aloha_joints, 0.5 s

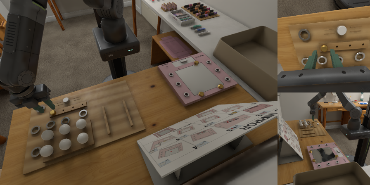R joints 40 54 75 0 51 -39, 449 -419 67, 0 0 -100, 2 100 0, 36. Torso joints 464. Base. Camera 858 -136 553, -56 19 -81, 36 93 -3
[0.706, 0.943, 1.309, -0.003, 0.890, -0.688, 0.33, 0.464, 0.000, 0.000, 0.000]

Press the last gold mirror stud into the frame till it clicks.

[0.703, 0.948, 1.316, -0.003, 0.880, -0.685, 0.33, 0.464, 0.000, 0.000, 0.000]
